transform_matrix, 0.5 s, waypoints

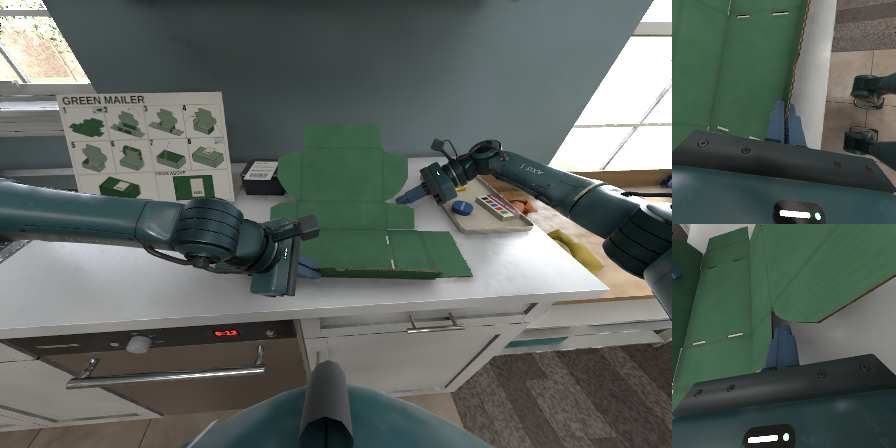R 601 -189 964, 5 81 -59, 100 -6 0, 0. L 381 32 959, 34 -50 -80, -91 5 -41, 3. Base. Head -2 40. Camera 112 -3 1297, 77 -2 -64, -3 -100 0
right matrix: 0.031 0.998 0.051 0.601 0.586 -0.059 0.808 -0.189 0.810 0.005 -0.587 0.964; gripper: 0.000
left matrix: -0.248 -0.909 0.336 0.381 -0.867 0.054 -0.495 0.032 0.432 -0.414 -0.801 0.959; gripper: 0.003
base: 0.000 0.000 0.000
head: -0.031 0.696

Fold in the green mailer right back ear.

right matrix: 0.031 0.998 0.049 0.581 0.592 -0.058 0.804 -0.203 0.806 0.004 -0.592 0.942
left matrix: -0.052 -0.998 -0.019 0.399 -0.879 0.054 -0.474 0.032 0.474 -0.008 -0.881 0.953; gripper: 0.000
base: 0.000 0.000 0.001
head: -0.028 0.695
